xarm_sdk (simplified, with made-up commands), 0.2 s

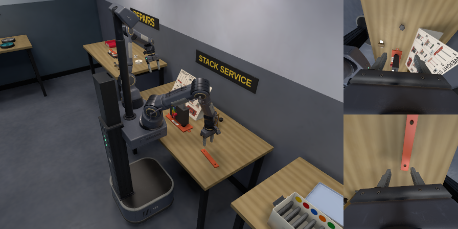R 357 -387 810, 0 -3 -100, -100 -7 0, 54. L 384 372 1046, 3 -30 -95, 100 9 0, 76. Base. Camera -500 -1262 1897, 44 68 -58, 84 -54 0
right.set_servo_cartesian([356.6, -386.7, 810.0, 180.0, -1.5, -86.1])
right.set_gripper_position(419)
left.set_servo_cartesian([383.6, 372.3, 1046.5, 179.9, 17.3, 95.4])
left.set_gripper_position(587)
base.move(0.0, 0.0, 0.0)

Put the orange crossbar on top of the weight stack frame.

right.set_servo_cartesian([340.5, -427.5, 791.5, 180.0, -0.3, -93.7])
left.set_servo_cartesian([383.7, 372.4, 1046.4, 179.9, 17.3, 95.4])
